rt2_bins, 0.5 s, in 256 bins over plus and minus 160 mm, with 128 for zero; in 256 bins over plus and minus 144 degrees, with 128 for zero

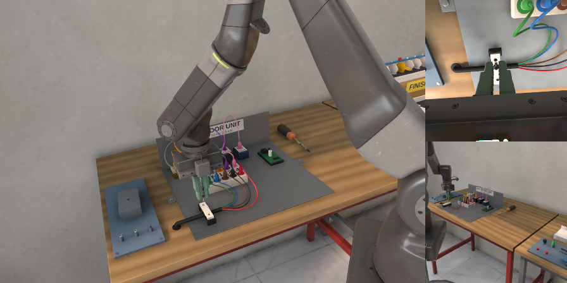R 531 -73 842, 0 0 -100, -68 -74 0, 8. Base. Camera 168 496 1333, 43 -78 -46, -89 -44 -10

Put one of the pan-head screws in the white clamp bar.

0 128 129 120 128 128 128 255 128 128 128
